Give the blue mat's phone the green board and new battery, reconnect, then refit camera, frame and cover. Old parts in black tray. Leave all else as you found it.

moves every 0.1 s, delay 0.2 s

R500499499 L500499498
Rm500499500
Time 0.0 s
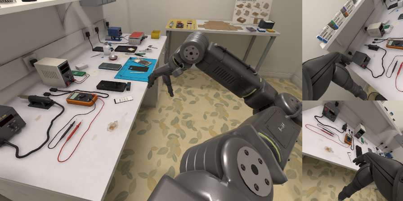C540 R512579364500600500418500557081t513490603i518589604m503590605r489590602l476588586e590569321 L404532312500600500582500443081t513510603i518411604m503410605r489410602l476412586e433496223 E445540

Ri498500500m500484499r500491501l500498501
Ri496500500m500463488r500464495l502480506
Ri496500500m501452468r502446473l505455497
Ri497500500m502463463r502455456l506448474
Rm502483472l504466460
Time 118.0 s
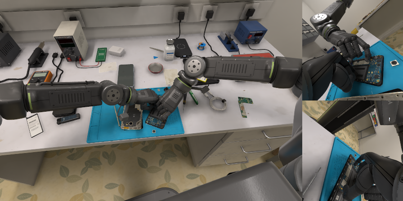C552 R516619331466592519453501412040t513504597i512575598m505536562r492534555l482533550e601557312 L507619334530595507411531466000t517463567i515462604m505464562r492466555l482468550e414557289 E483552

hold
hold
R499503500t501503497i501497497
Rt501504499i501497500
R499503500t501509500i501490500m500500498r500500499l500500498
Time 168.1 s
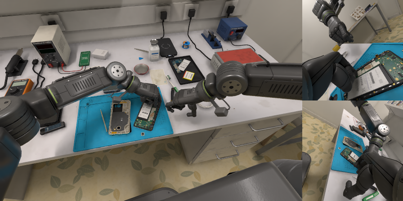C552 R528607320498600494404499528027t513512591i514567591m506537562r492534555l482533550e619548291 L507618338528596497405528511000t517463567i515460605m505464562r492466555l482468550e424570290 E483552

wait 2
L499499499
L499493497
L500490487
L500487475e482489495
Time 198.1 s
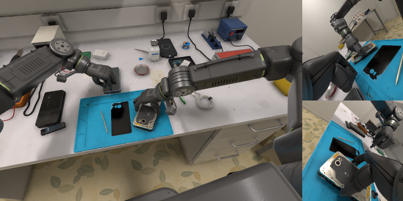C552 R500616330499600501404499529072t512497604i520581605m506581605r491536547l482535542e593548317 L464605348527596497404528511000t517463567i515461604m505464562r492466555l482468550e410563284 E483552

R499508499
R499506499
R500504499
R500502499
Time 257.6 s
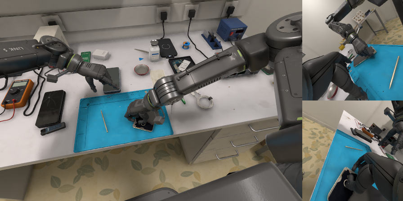C552 R489621320495599490403497524006t515526590i515551592m505538553r492535548l482535543e580542324 L461600344528596497405528510060t513511603i513412604m505463562r491466555l482467550e409538284 E483552

hold
hold
hold
hold
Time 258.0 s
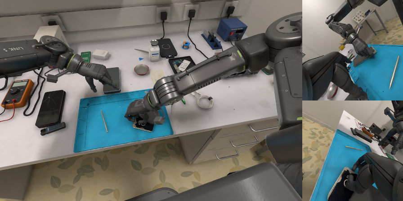C552 R489621320495599490403497524006t514525590i515551591m505538553r492535548l482535543e580542324 L461600344528596497405528510060t513511603i513412604m505463562r491466555l482467550e409538284 E483552

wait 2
Rt500503499i501497499
Rt500501500i500499500
Rt500499500i500501500
Rt500498500i500502500
Ri500502500
Ri500503500m500500501r500500501l500500501
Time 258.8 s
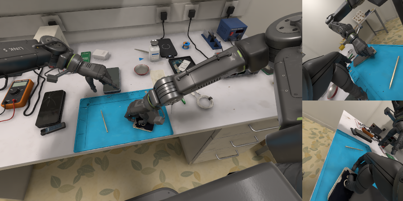C552 R489621320495599490403497524007t514525591i515551592m505538553r492535548l482535543e580542324 L461600344528596497405528510060t513511603i513412604m505463562r491466555l482467550e409538284 E483552

Rt500501500i499502500m500499505r500500503l500499503
Rt500501500m500500505r500499503
R500498499m500500505r500497504l501498503
R500495499m500500505r500498503l501498503
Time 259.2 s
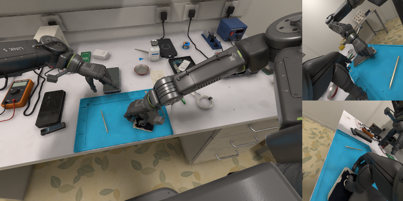C552 R489621320495599490403497524009t514524591i515554591m505537556r492535550l482534545e580542324 L461600344528596497405528510060t513511603i513412604m505463562r491466555l482467550e409538284 E483552

R502489500r500499503
R506479505502501499500m500500502e508487495
R513472511504501498500m500500501e520488490
R523474521507502496500r500500501l500501501e526492487
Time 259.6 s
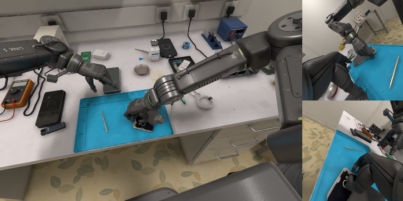C552 R490619320495599490403497524009t514524591i515554591m505537561r492533553l482532548e580541324 L461600344528596497405528510060t513511603i513412604m505463562r491466555l482467550e409538283 E483552

R530482526508502495500
R526494523507502496500 L500499499
R518503515r500501501
R509505507l500500501
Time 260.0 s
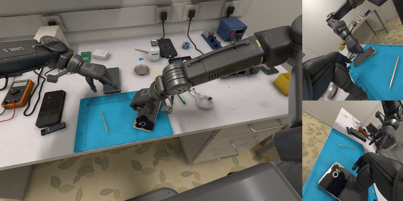C552 R497612327498600497404499526009t514524591i515554591m505537562r492533555l482532549e587538320 L461601344528596497405528510060t513511603i513412604m505463562r491466555l482467550e409538284 E483552

R504504502501500499500
hold
hold
hold
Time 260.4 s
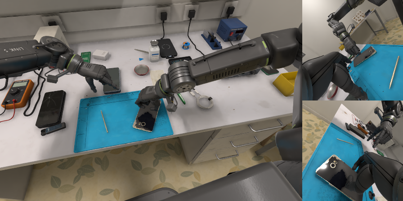C552 R500613330500600500404500527009t514524591i515554591m505537562r492534555l482533550e590538318 L461601344528596497405528510060t513511603i513412604m505463562r491466555l482467550e409539284 E483552

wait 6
Rt500497504i499504506
Rt500487511i498516512
Rt500474514i498528513
Rt501471509i500528506
Rt498477502i500519500
Ri501507498
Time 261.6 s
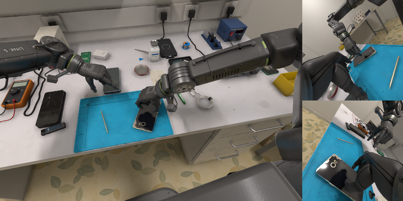C552 R500614330500600500404500527028t515513601i512570604m505537562r492534555l482533550e590538318 L461601344528596497405528510060t513511603i513412604m505463562r491466555l482467550e409539284 E483552

hold
hold
hold
hold
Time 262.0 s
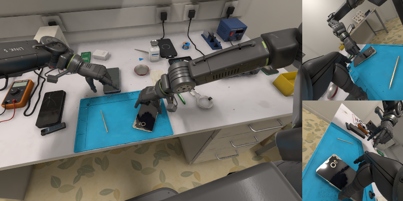C552 R500614330500600500404500527060t513490603i513588604m505537562r492534555l482533550e590538318 L461601344528596497405528510060t513511603i513412604m505463562r491466555l482467550e409539284 E483552

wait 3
R499504499
R499507499
R499507499
hold
hold
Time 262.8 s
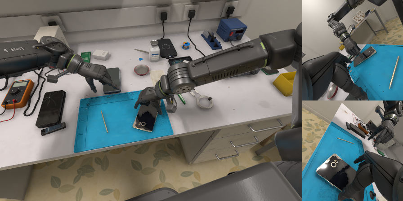C552 R500615330500600500404500527060t512490603i513589604m505537562r492534555l482533550e590539319 L461601344528596497405528510060t513511603i513412604m505463562r491466555l482467550e409539284 E483552

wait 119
R500500498t500508501i499492501
R500500498501499500500t500513501i499486501e500504500
R499501498501498500500t500515501i500485501e502507500
Rt500504501i500496501e502508500
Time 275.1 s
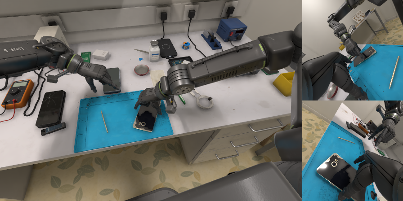C552 R500616330500600500404500527058t513491604i513587604m505537562r492534555l482533550e590540319 L461601344528596497405528510060t513511603i513412604m505463562r491466555l482467550e409539284 E483552

R499500498500498500500t500509500i501492500m500500498r500500498l500501498
Rt500504500i500497500m500500501r499500500l500501500
Ri500496500m500499500
Rt500498500i500501500m500500501r500500501l500500501
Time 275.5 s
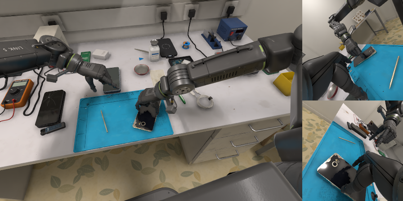C552 R500615330500600500403500525040t513503605i513575606m505537562r492534555l482533550e590541319 L461600344528596497405528510060t513511603i513412604m505463562r491466555l482467550e409538283 E483552

Rt500499500
hold
Rt500501500
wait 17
R500503499
R500507499
R500510499
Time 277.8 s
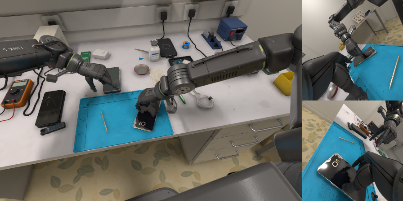C552 R500615330500600500403500525035t513507605i513572605m505537562r492534555l482533550e590541319 L461600344528596497405528510060t513511603i513412604m505463562r491466555l482467550e409538283 E483552

R500510499
R500510498
R500513499t500502500i500496500
Rt501508500i501492500m500500498r500500498l501500498
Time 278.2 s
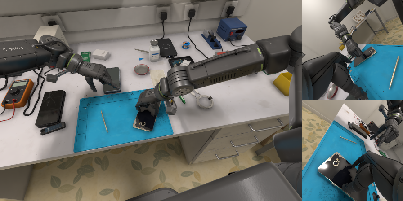C552 R499617330500600501403499525035t512506605i513571605m505537562r492534555l482533550e590543319 L461600344528596497404528510060t513511603i513412604m505463562r491466555l482467550e408538284 E483552

R501512499t501509500i501492500m500500497
Rt501508500i501494500r500500497
Rt501507500i501496500m500500497l500500498
Rt501506500i501497500m500500497r500500498l500500498
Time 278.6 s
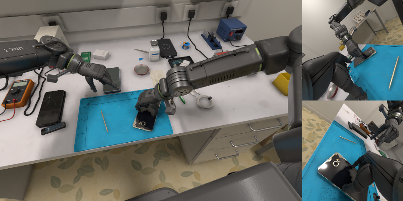C552 R499618330500600501403499525036t512505604i512570605m505537560r492534553l483533548e590543320 L461600344528596497405528510060t513511603i513412604m505463562r491466555l482467550e409539285 E483552

Rt501505500i501498500m500500498r500501498
Rm500499500r500501499
Ri501499501m500500501
Rt501504501m500500502r500500501l500500501
Rr500499502
Ri501500501m500500502
Rl500500501
hold
R502510499i501499500
R502508499t501505500i501498500
R501506500
R500504500m500500499
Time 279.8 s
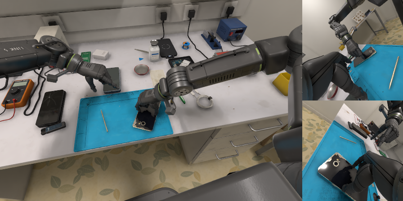C552 R499617330500600501403499525036t512505604i512570605m505537560r492534553l482533548e590543320 L461600344528596497405528510060t513511603i513412604m505463562r491466555l482467550e409539285 E483552

R500502499t501504500i501499501
R500502497
R501502497
R503501497t500502500m500500501
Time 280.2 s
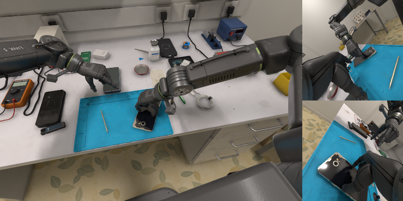C552 R499617330500600500403500525036t512505604i513570605m505537559r492534553l482533548e590543320 L461600344528596497405528510060t513511603i513412604m505463562r491466555l482467550e409538284 E483552

R503501498
R503501500i500499500
R501501501i500499500
R500500502r500500501
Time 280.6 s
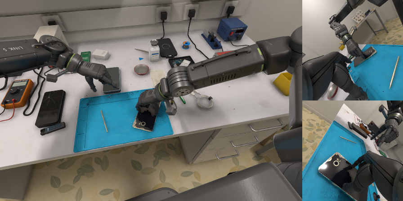C552 R500617329499600500403499525033t512509604i512571606m505537560r492534553l482533548e591543319 L461600344528596497405528510060t513511603i513412604m505463562r491466555l482467550e409538284 E483552

R499498500m500500501l500500501
R499496499
R499494497t500498500i500501500m500500502r500500502l500500501
R500492497l500500501
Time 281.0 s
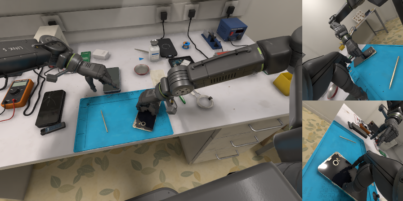C552 R500617330500600500403500525033t513509604i513571606m505537560r492534554l482533548e590543319 L461600344528596497405528510060t513511603i513412604m505463562r491466555l482467550e409538284 E483552

hold
hold
hold
hold
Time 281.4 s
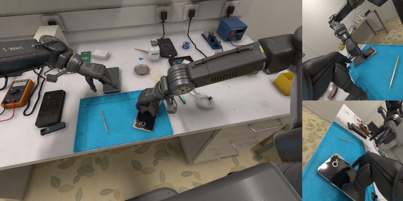C552 R500615329500600500403500524034t512507604i513572606m505536562r492534556l482533550e591542319 L461600344528596497405528510060t513511603i513412604m505463562r491466555l482467550e409538284 E483552

hold
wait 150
R500487499t500495500i500505500
R502475498t500490500i500510500
R513464493t500485500i500515499
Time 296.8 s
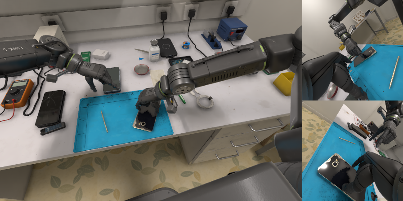C552 R500615329500600500403500525035t512507604i513572606m505537562r492534556l482533550e591542318 L461600344528596497405528510060t513511603i513412604m505463562r491466555l482467550e409538283 E483552

R526461487t500486499i500513498e530484476
R542466481
R553474476e555509452
R559481473e559522442
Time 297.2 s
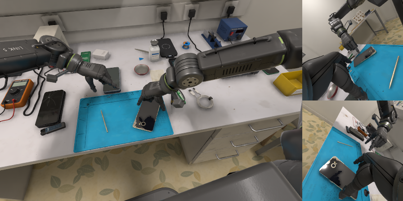C552 R505605328500600501403500525058t512491604i512588604m505537562r492534556l482533550e596538315 L461600344528596497405528510060t513511603i513412604m505463562r491466555l482467550e409538283 E483552

R558485473e553529438
R548489477
R535492482
R521495489
